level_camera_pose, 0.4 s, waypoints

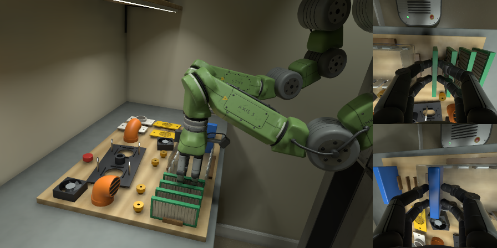R 82 389 816, 10 95 28, -17 30 -94, 22, tips 18 -18 147, 18 20 146, -18 20 147, -18 -17 146. L 47 394 566, 0 100 0, -19 0 -98, 7, tips 18 11 147, 18 -12 147, -18 -12 147, -18 11 147. Base. Camera 473, 4 39 92, 100 -10 0
R521597454510595528483530406022t500500500i500500500m500500500r500500500 L512598392500600500481500402007t500500500i500500500m500500500r500500500 B500500500

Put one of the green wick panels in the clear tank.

R521597454510595528483530406027t500497499i500502500m500503499r500493500 L512599392500600500481500402000t500488494i500516492m500517492r500483492
